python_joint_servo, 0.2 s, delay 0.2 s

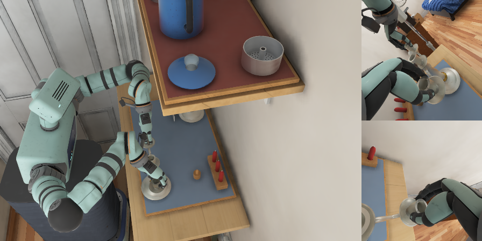R joints 145 78 -107 121 125 -110 139, 484 -232 236, -1 1 -100, 79 -62 -1, 24, tips 11 20 104, 20 56 104, 5 58 105. L joints 100 41 -45 104 124 -96 38, 446 -37 237, 0 1 -100, -23 97 1, 24, tips 16 -22 104, 21 -59 105, 5 -59 105. Torso joints 167. Base. Camera 566 -798 1273, 1 63 -78, 100 -5 -3
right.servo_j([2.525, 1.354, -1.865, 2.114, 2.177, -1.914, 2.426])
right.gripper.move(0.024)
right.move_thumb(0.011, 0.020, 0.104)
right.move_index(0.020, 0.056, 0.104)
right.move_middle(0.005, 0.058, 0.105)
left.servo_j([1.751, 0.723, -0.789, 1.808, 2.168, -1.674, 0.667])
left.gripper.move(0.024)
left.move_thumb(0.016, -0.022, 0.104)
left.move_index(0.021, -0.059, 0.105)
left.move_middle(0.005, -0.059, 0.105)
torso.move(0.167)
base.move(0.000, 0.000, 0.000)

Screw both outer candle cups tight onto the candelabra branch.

right.servo_j([2.693, 1.089, -2.153, 1.917, 2.533, -2.067, 2.980])
right.gripper.move(0.028)
right.move_thumb(0.010, 0.018, 0.104)
right.move_index(0.020, 0.057, 0.104)
right.move_middle(0.006, 0.060, 0.105)
left.servo_j([1.718, 0.584, -0.712, 1.551, 2.540, -1.919, 0.089])
left.gripper.move(0.027)
left.move_thumb(0.016, -0.021, 0.104)
left.move_index(0.020, -0.062, 0.106)
left.move_middle(0.005, -0.060, 0.105)
